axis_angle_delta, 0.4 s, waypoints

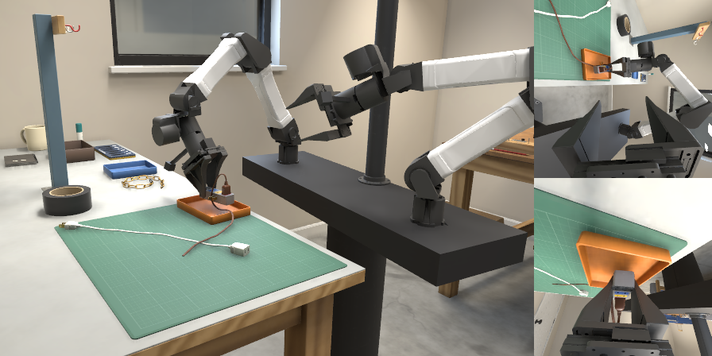R 395 -137 41, -23 56 -80, -93 -38 0, 29. L 258 82 247, 45 -77 -44, 17 -41 90, 75. Camera 783 965 398, -44 -86 -26, -89 45 1

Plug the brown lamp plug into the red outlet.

right position: 0.0 0.0 -1.8; rotation: 0.06 -0.13 0.99 3.2; gripper: 1.9
left position: 0.0 0.0 0.0
